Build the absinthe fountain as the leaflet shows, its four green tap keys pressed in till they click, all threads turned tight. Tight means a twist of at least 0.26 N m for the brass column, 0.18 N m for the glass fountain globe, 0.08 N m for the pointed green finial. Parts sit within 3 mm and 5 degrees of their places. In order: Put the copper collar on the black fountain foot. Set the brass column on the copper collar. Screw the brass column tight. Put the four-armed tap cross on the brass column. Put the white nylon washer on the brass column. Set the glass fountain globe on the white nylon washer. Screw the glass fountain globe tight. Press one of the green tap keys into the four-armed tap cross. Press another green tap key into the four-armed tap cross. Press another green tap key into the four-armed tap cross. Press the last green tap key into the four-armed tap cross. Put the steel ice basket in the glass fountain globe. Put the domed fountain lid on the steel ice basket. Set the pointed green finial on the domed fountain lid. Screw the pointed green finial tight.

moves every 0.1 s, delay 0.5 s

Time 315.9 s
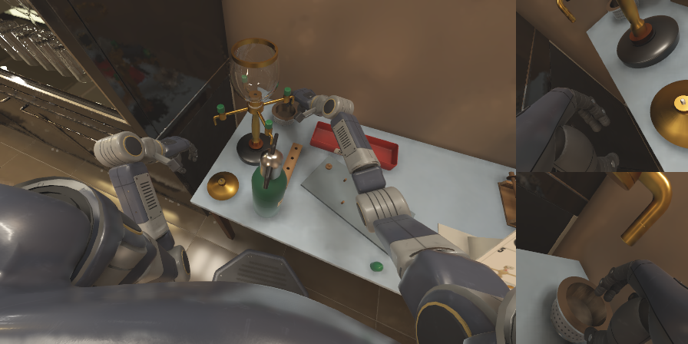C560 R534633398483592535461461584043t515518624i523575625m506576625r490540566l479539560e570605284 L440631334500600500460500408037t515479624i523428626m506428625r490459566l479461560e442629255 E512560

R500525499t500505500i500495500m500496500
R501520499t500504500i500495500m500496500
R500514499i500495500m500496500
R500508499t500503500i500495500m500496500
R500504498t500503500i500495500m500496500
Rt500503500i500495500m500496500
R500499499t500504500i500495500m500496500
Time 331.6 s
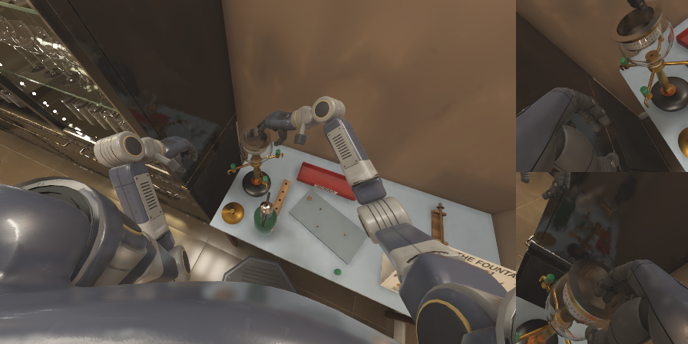C560 R509632360481598506414480547039t514520624i524574625m507573625r490541565l478539559e571610279 L440631334500600500460500408037t515479624i523428626m506428625r490459566l479461560e442630255 E512560

R526506469499503497500
R531514464499504496500
R532518463498504496500
R531520463498504496500
R531521463498504495500
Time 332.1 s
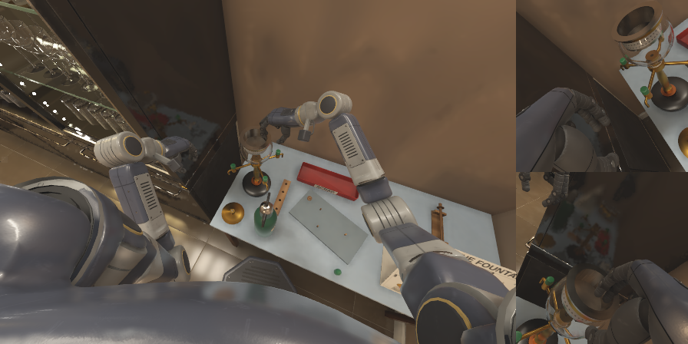C561 R511627357481598506414481548039t514520624i524573625m507573626r490540566l478539559e574609279 L440631334500600500460500408037t515479624i523428626m506428625r490459566l479461560e443630255 E512560

R531521463498503495500
R531521463498503496500
R531521464498504496500
R530520465498503496500
R528519467497503496500
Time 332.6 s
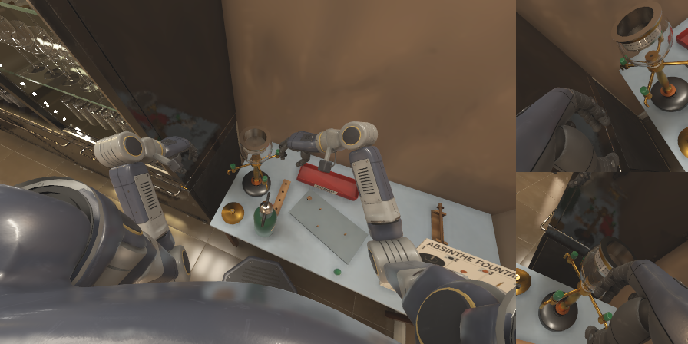C560 R528635337489599505417488555039t514520624i524573625m507573626r490540566l478539559e576620259 L440631334500600500460500408037t515479624i523428626m506428625r490459566l479461560e442630255 E512560

R524517472497503496500
R519514477498502497500
R511508486
hold
hold
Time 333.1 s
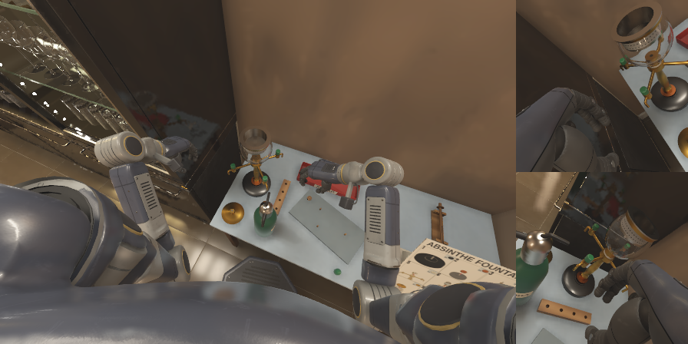C560 R546647318496600503421495561039t514520624i524573625m507573626r490540566l478539559e564629236 L440631334500600500460500408037t515479624i523428626m506428625r490459566l479461560e442630256 E512560

hold
R500500499 L506516496500507500500t500504501i500495500m500495500
L512534494500514500500t500509501i500491500m500491500
L515542493500517500500
L516544493501518500500
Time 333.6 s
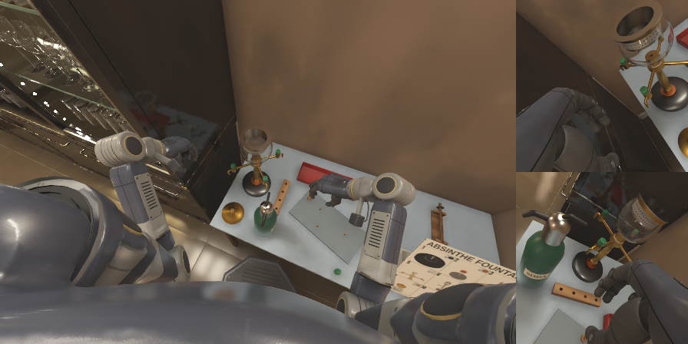C560 R552651310499600501423499563039t514520624i524573625m507573626r490540566l478539559e554630229 L440632334500600500460500408037t515479624i523428626m506428625r490459566l479461560e442630256 E512560

L516545493501518500500
L516546492500518500500
L516546492500518500500
L516545493500518500500
L516545493501518500500
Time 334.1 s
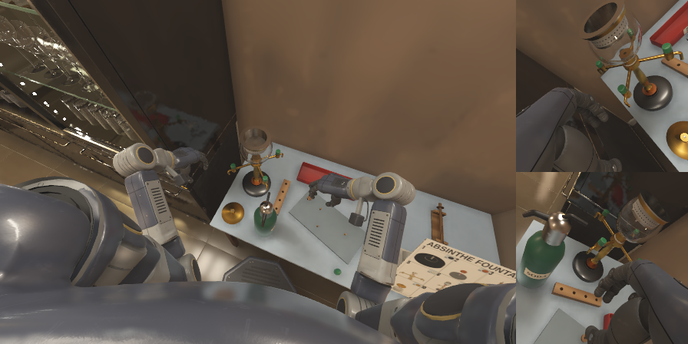C560 R552651310499600500423499563039t514520624i524573625m507573626r490540566l478539559e554630229 L445646332500600500442499419053t515487625i523420626m506419625r490459566l479461560e450630250 E512560

L516545493501518500500
L515545493500518500500
L515544493500518499500
L515543493500518500500
L515542494501517500500
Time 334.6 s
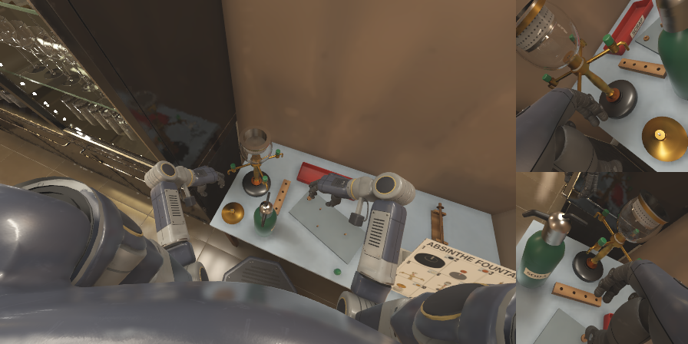C560 R552651310499600500423499563039t514520624i524573625m507573626r490540566l478539559e554630229 L455673329500600500417500444054t515488625i523419626m506419625r490459566l479461560e456629246 E512560

L513537494501515500500
L510529494500512500500
L505516496500506500500
hold
L500499500
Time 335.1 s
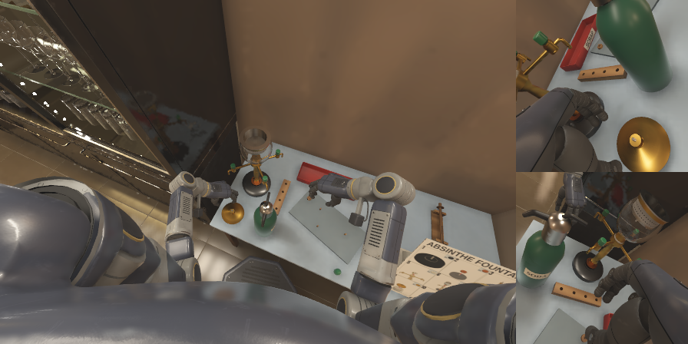C560 R552651310499600500423499563039t514520624i524573625m507573626r490540566l478539559e554630229 L463698325500600499403500475054t515488625i523419626m506419625r490459566l479461560e450630249 E512560

hold
L500501499t500494500i500504500m500504500
L500512499i500505500m500505500
L500522500t500494500i500505500m500505500e487499511
L500524500t500495499i500505500m500505500
L498520499t500495499i500505500m500505500
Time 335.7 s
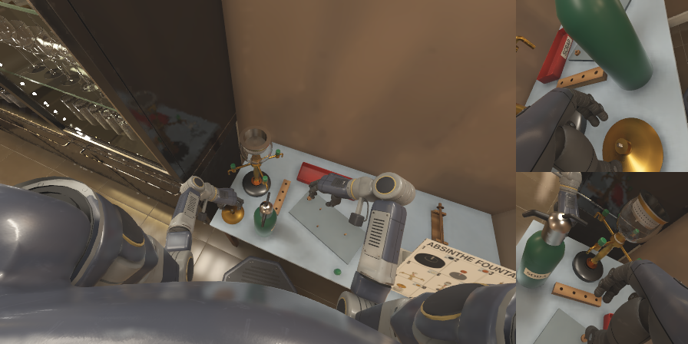C560 R552651310499600500423499563039t514520624i524573625m507573626r490540566l478539559e554630229 L467709324500600500401500489054t515488625i523419626m506419625r490459566l479461560e445630254 E512560

L500514499t500496500i500505500m500505500
L500508499t500497500i500505500m500505500
L500503499t500497500i500505500m500505500
Lt500496500i500506500m500505500
Lt500496500i500506500m500505500
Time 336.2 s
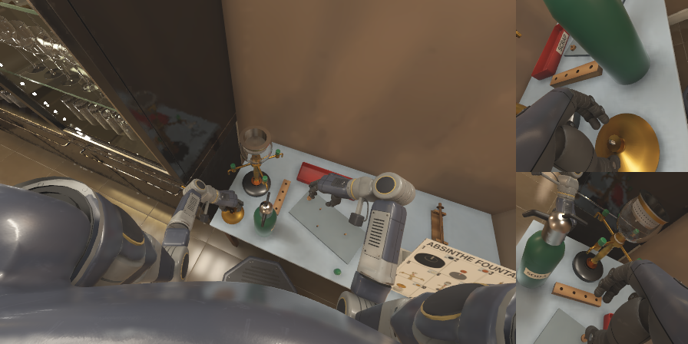C560 R552651310499600500423499563039t514520624i524573625m507573626r490540566l478539559e554630229 L467717324500600499401500489041t515481625i523425626m506425625r490459566l479461560e441629258 E512560

Lt500496500i500506500m500505500
Lt500496500i500506500m500505500
Lt500495500i500501500m500505500
Lt500498499i500502499m500501499
Lt501488497i499507498m500504498r500500499l500500499
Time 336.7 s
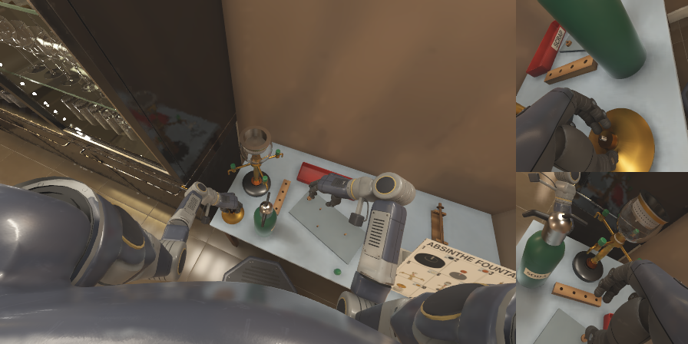C560 R552651310499600500423499563039t514520624i524573625m507573626r490540566l478539559e554630229 L467721324500600500401500489028t515475624i523433626m506433625r490459566l479461560e439629261 E512560

Lt502479493i498512496m500509495r500500497l500500497
Lt502475491i498513495m500511495
Lt502475491i498514495m499512495r500500497l501500497
Lt502475491r500500497
Lt503474491l500500498
Lt503474490m500513494r500500497l500500498
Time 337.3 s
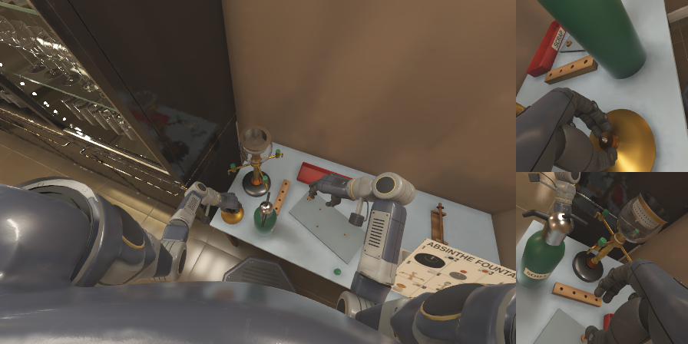C560 R552651310499600500423499563039t514520624i524573625m507573626r490540566l478539559e554630229 L467721324500600500401500489019t515472624i524438626m506438625r490459565l479461559e439629261 E512560

Lt503473490l500500498
Li497514495r500499497l500499498
L501495499l500499498
L500488499t504472489
L500480499500499500500m499514494r499499499l500499499
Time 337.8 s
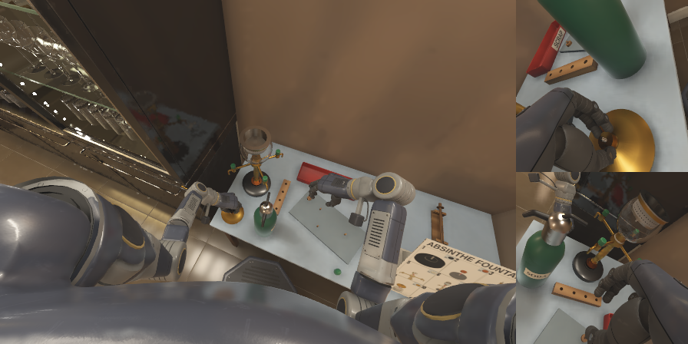C560 R552651310499600500423499563039t514520624i524573625m507573626r490540566l478539559e554630229 L467721324500600500401500489016t515471624i524440625m505439625r490460561l479461555e439629261 E512560

L500474499500497500500
L500468499500494500500
L500461499500493500500r500499499l500499499
L500455499500492500500
L500452500500491500500
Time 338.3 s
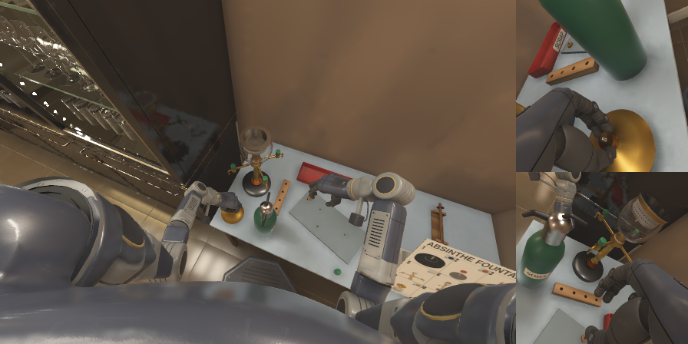C560 R552651310499600500423499563039t514520624i524573625m507573626r490540566l478539559e554630229 L467719324500600500401500489016t515470624i524440625m506438625r491459557l479460552e440629259 E512560

L500450499500491500500
L500449499500492500500
L500449500499492500500
L500449500499491500500
L500449499500491500500
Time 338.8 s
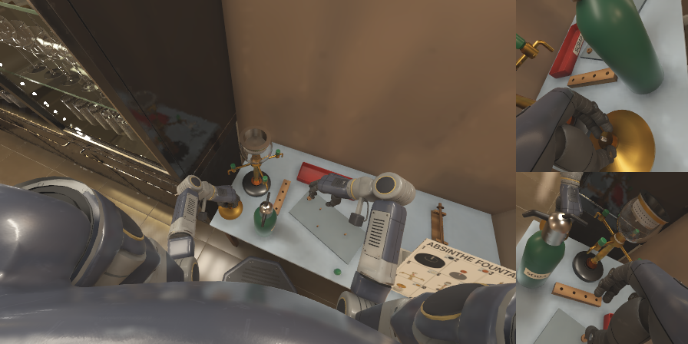C560 R552651310499600500423499563039t514520624i524573625m507573626r490540566l478539559e554630229 L467699324500600500402500478016t515470624i524440626m505439625r490457556l478458551e450630249 E512560

L500449499500491500500
L500449499500491500500
L500449499500491500500
L500449500500491499500
L501450501500491499500
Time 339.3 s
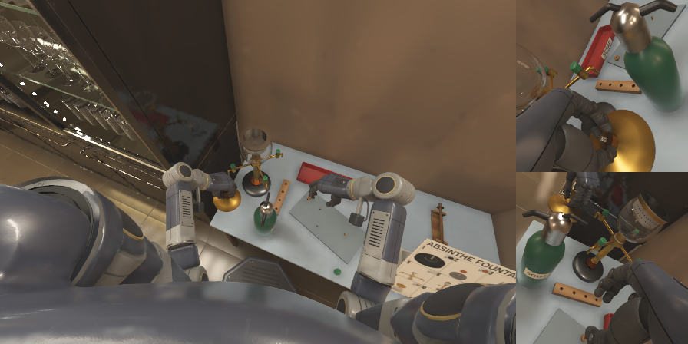C560 R552651310499600500423499563039t514520624i524573625m507573626r490540566l478539559e554630229 L467671324500600500408500462016t516470624i524440626m505439625r490457556l478458551e456629244 E512560

L502450502500491500500t502474490i497515494m500514493e465501530
L503450505499491500500e456497540
L506452509499491500500e455490550
L511454514500491499500e460483557
L516459521500491499500
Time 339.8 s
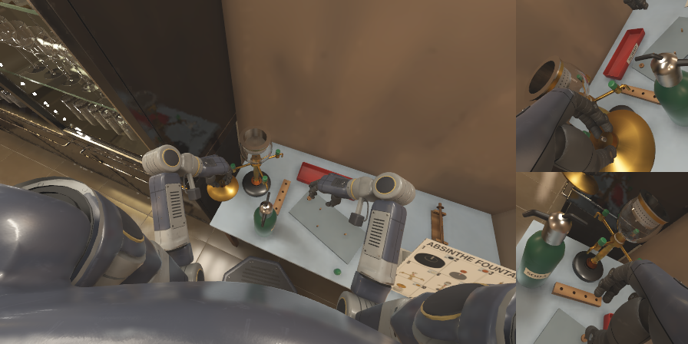C560 R552651310499600500423499563039t514520624i524573625m507573626r490540566l478539559e554630229 L467646324500600500415500447016t516470624i524440626m505439625r490457556l478458551e451629247 E512560

L521467528500491500500
L526477533500491500500
L529487537500490499500
L530494539500490499500
L529500539501491500500
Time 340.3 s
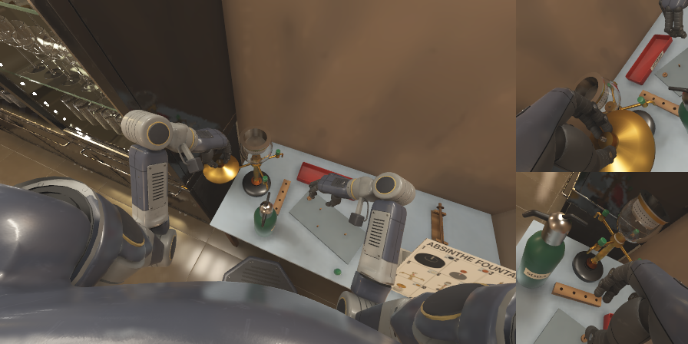C560 R552651310499600500423499563039t514520624i524573625m507573626r490540566l478539559e554630229 L470616329500600500426500433016t515470624i523439626m505439625r490457556l478458551e430626271 E512560

L526503536501492500500
L523505532501492499500
L517509525501493499500
L511515516501495500500
L505514508
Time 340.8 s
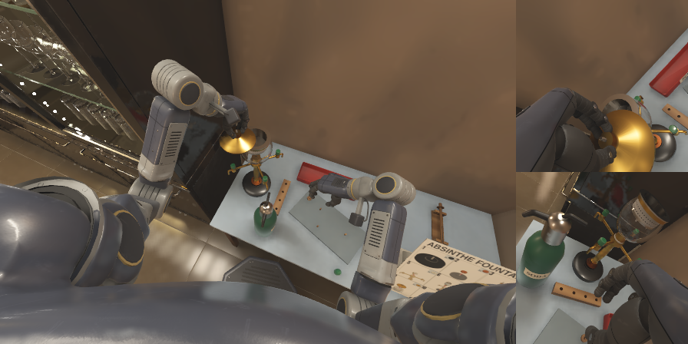C560 R552651310499600500423499563039t514520624i524573625m507573626r490540566l478539559e554630229 L485605348500600499439499421016t515470624i523439626m505439625r490457556l478458551e429613298 E512560

L501507502
hold
hold
hold
L499509499501500499500e496504494
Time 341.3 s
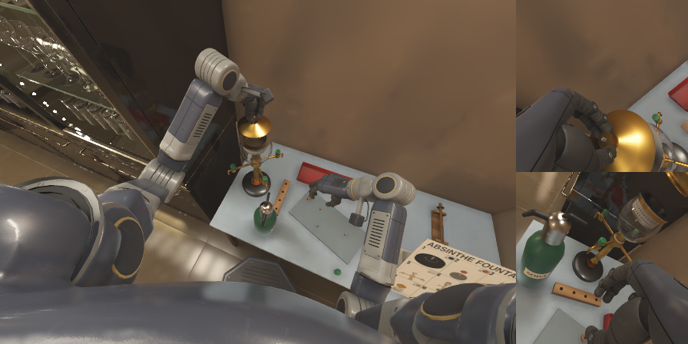C560 R552651309499600500423499563039t514520624i524573625m507573626r490540566l478539559e553630229 L496609364501600499450500413016t515470624i523439626m505439625r490457556l478458551e436608305 E512560

L498520500
L497524500501500499500
L497521500502500499500
L498512499
hold
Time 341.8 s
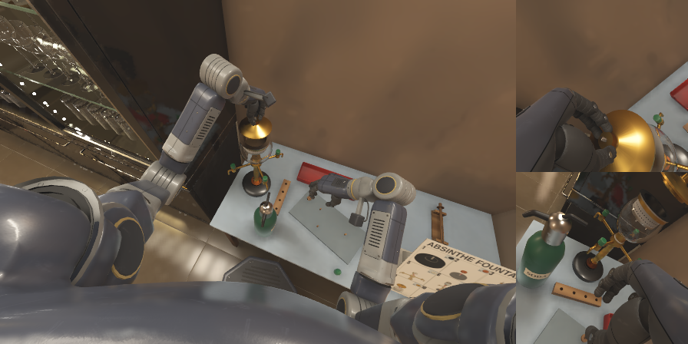C560 R552651310499600500423499563039t514520624i524573625m507573626r490540566l478539559e554630229 L497611365501600500450500413016t515470624i523439626m505439625r490457556l478458551e436609304 E512560

hold
hold
L500502499
L501504499
L501504499
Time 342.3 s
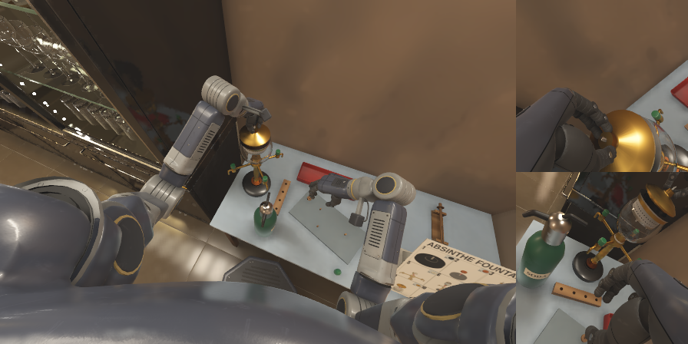C560 R552651310499600500423499563039t514520624i524573625m507573626r490540566l478539559e554630229 L496622365502600502451503413016t515470624i523439626m505439625r490457556l478458551e434615297 E512560

L500503499
L500503498
L500503498
L500502499
L499502499
hold
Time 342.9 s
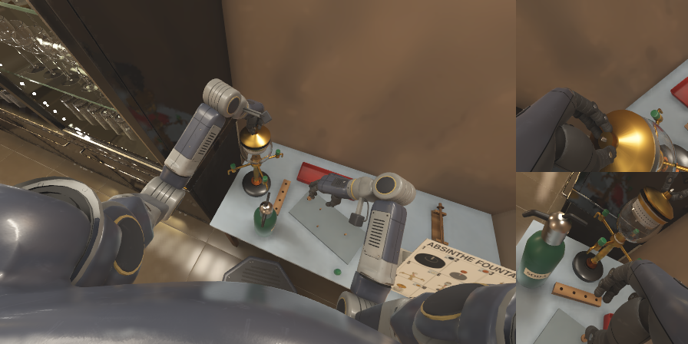C560 R552651310499600500423499563039t514520624i524573625m507573626r490540566l478539559e554630229 L496624365502600502451503413016t515470624i523439626m505439625r490457556l478458551e435615296 E512560

hold
hold
L500501499t501480493i499512496m500511495
Lt500493499i500504499m500504499
Lt500501500i500499500m500499500
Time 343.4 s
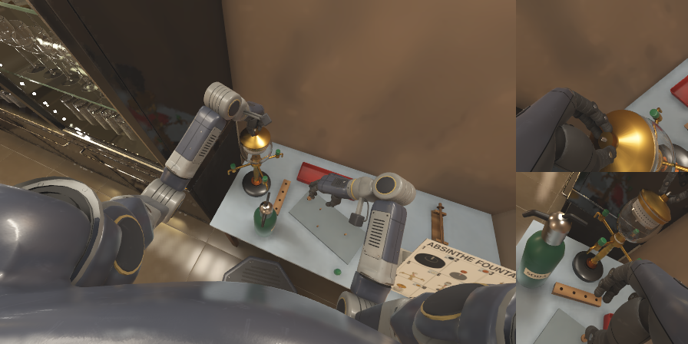C560 R552651310499600500423499563039t514520624i524573625m507573626r490540566l478539559e554630229 L496626366502600502451503413016t515470624i523440626m505439625r490457556l478458551e435616295 E512560

Lt500502500i499497500m500498500
Lt500503500i499496500m500496500
Lt500503500i499496500m500496500
Lt500510500i500488500m500489500r500500503l500502503
Lt500507500i501490500r500501504l500501503
Lm501494500r500502507l501502505
